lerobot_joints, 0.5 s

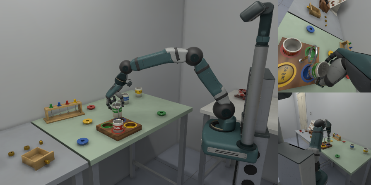R joints -15 26 80 50 -16, 632 163 115, -15 -22 -96, 85 47 -24, 34, tips 16 13 124, 15 78 125, 6 45 63. Torso joints 485. Base. Camera 61 1293 614, 34 -89 -31, -93 -36 0
{"j1.pos": -15.4, "j2.pos": 25.9, "j3.pos": 80.2, "j4.pos": 50.0, "j5.pos": -16.3, "grip.pos": 35, "thumb_x.pos": 15.5, "thumb_y.pos": 12.8, "thumb_z.pos": 124.4, "index_x.pos": 15.4, "index_y.pos": 78.3, "index_z.pos": 125.2, "middle_x.pos": 6.2, "middle_y.pos": 45.0, "middle_z.pos": 62.7, "t1.pos": 485.1, "forward.pos": 0.0, "left.pos": 0.0, "turn_left.pos": 0.0}

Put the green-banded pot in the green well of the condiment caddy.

{"j1.pos": -21.6, "j2.pos": 34.4, "j3.pos": 68.8, "j4.pos": 52.3, "j5.pos": -15.7, "grip.pos": 19, "thumb_x.pos": 15.5, "thumb_y.pos": 23.9, "thumb_z.pos": 123.5, "index_x.pos": 16.3, "index_y.pos": 67.3, "index_z.pos": 123.6, "middle_x.pos": 6.2, "middle_y.pos": 45.0, "middle_z.pos": 62.7, "t1.pos": 485.2, "forward.pos": 0.0, "left.pos": 0.0, "turn_left.pos": 0.0}
